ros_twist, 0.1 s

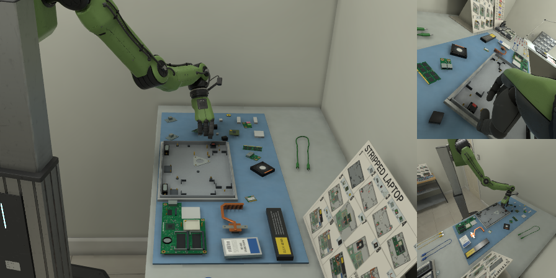R 367 -479 51, 1 -7 -100, -93 -38 2, 9, tips 18 30 107, 18 64 108, 6 44 74, -10 40 66. Base. Camera -1252 -787 978, 85 16 -49, 21 -98 4

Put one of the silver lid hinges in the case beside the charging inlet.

twist: {linear: {x: -0.037, y: 0.005, z: 0.024}, angular: {x: -0.01, y: -0.05, z: 0.00}}
gripper: {position: 0.009}
thumb: {thumb_x: 0.000, thumb_y: 0.000, thumb_z: 0.000}
index: {index_x: 0.000, index_y: 0.000, index_z: 0.000}
middle: {middle_x: 0.000, middle_y: 0.000, middle_z: 0.000}
ring: {ring_x: 0.000, ring_y: 0.000, ring_z: 0.000}
cmd_vel: {linear: {x: -0.185, y: -0.002}, angular: {z: 0.30}}
